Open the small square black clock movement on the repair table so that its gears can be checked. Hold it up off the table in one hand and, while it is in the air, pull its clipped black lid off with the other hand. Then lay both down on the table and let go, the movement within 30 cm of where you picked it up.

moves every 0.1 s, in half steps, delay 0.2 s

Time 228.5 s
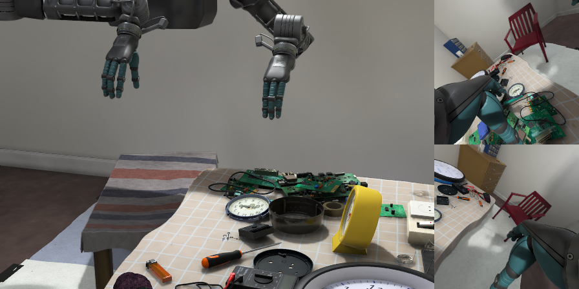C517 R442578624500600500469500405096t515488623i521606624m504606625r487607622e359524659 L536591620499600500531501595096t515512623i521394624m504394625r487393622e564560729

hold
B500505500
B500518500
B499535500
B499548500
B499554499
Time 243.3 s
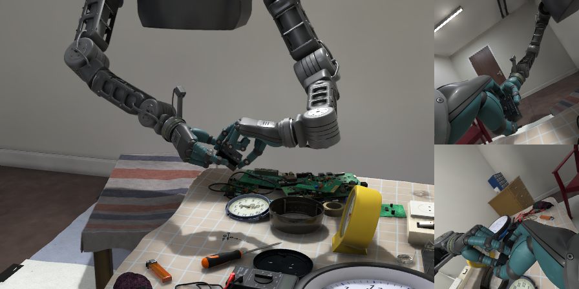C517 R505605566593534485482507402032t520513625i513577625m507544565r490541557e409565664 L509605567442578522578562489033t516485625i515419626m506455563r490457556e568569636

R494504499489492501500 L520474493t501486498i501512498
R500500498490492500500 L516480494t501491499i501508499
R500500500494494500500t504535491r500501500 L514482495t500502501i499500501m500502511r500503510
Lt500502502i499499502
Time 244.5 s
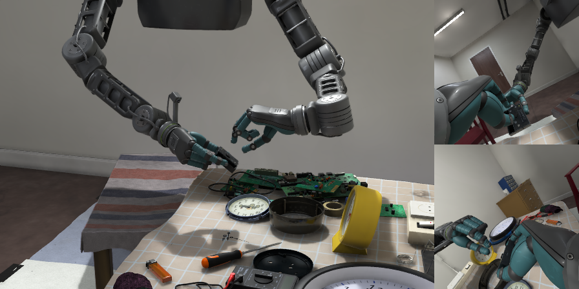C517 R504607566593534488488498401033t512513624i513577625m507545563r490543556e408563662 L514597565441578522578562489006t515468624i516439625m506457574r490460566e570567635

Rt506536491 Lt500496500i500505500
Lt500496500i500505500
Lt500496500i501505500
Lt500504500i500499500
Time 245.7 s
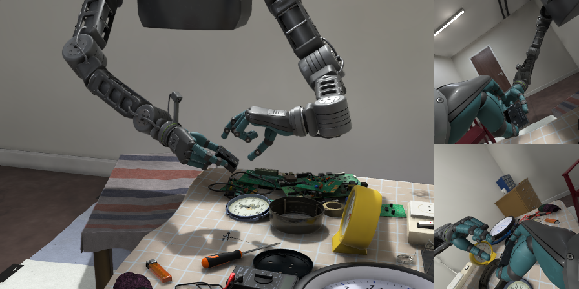C517 R504607566593534487486501401033t514513624i513577625m507545563r490543556e408564663 L513599566441578521578561490043t515493624i515414625m506457574r490460566e570568637

R500500500508506500500 L495508503
R502500500509506498500 L495508503498498500500
L493506502498498500500
R502500500504504499500 L493506504
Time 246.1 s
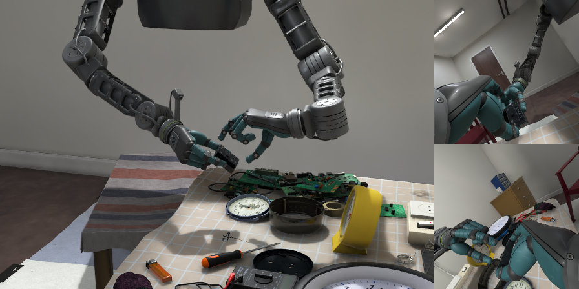C517 R503607566593535485482506402033t514513624i513577625m507545563r490543556e408565664 L512600566440578520578562490044t515493624i515413626m506457574r490460566e570569638

Rt503536491 L495506505500498500500
R500500502502502500500 L497506503
R498500500502502500500 L498502500
hold
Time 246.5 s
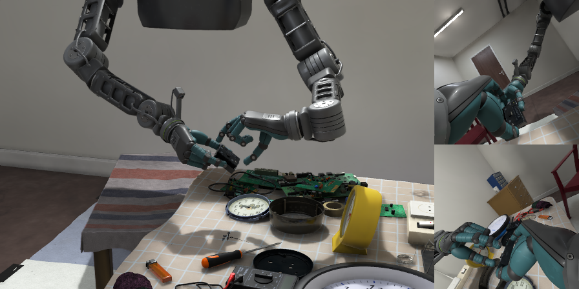C517 R504607566592535484480509403033t514513624i513577625m507545563r490543556e408566665 L510602567440578518578562491044t515493624i515413626m506457574r490460566e570570639

hold
hold
L495506503501504496500
L491512504504506493500
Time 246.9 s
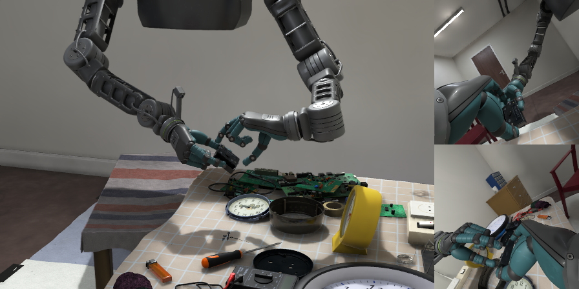C517 R503607566592535483479510403033t514513624i513577625m507545563r490543556e408567665 L510602567440578518578562491044t515493624i515413626m506457574r490460566e570570639

L484518504504506491500
L484520504
L486518507
L490514506
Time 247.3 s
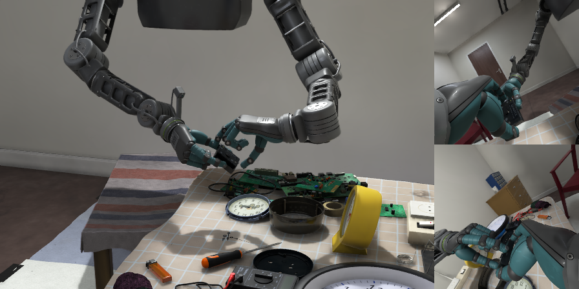C517 R503607566592535483479510403033t514513624i513577625m507545563r490543556e408567665 L508605568445581522581558489044t515493624i515413626m506457574r490460566e568570637

hold
hold
hold
hold
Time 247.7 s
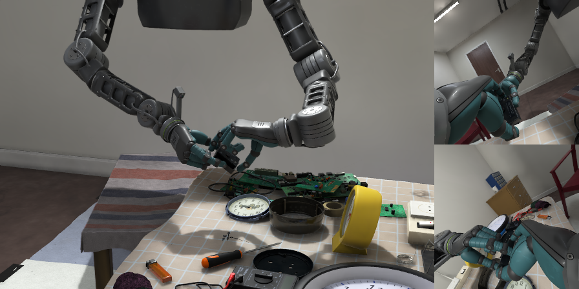C517 R503607566592535483479510403033t514513624i513577625m507545563r490543556e408567665 L507607569445581522581558489044t515493624i515413626m506457574r490460566e568571638

Lt500496500i500503500
hold
L500500498t500496500i500503500
Lt500496500i500504500
Lt500496500i500504500
L498500500i500504500
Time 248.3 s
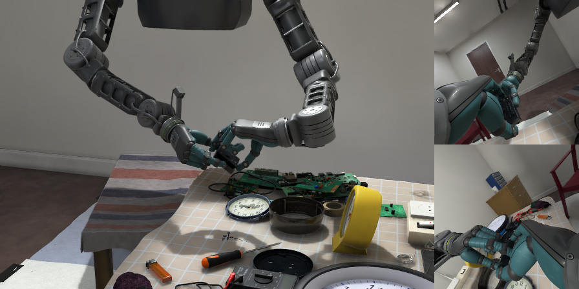C517 R503607566592535483479510403033t514513624i513577625m507545563r490543556e408567665 L507607568445581522581558490038t515490624i515416626m506457574r490460566e568570638

Lt500502500i500500499
Rt502536491 Lt500497500i500503500r500500499
L500500500t501492499i501507499m500500497r500500497
Lt501488499i501511499
Lm500500497r500500497
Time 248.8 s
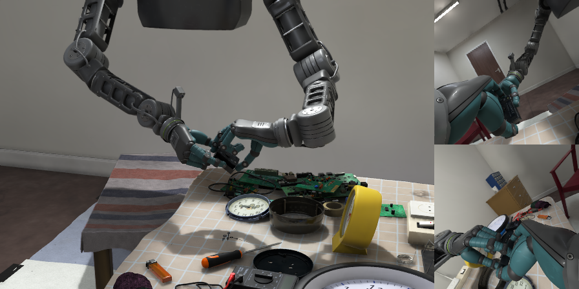C517 R503607566592535483479510403033t513513624i513577625m507545563r490543556e408567665 L507607568445581522581558490036t515488624i515419625m506457574r490460566e567570638

R500500500 Lt501488499i501512499m500500497r500500497
Lm500500497r500500497
Lm500500497r500500497
Lm500500497r500500497
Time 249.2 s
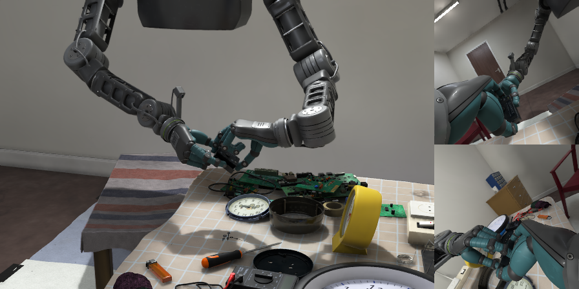C517 R503607566592535483479510403033t513513624i513577625m507545563r490543556e408567665 L507607568445581522581558490034t515487624i515420625m506457570r490460562e567570638

hold
Lm500500497r500499498
hold
R500500500498498500500 L502496499
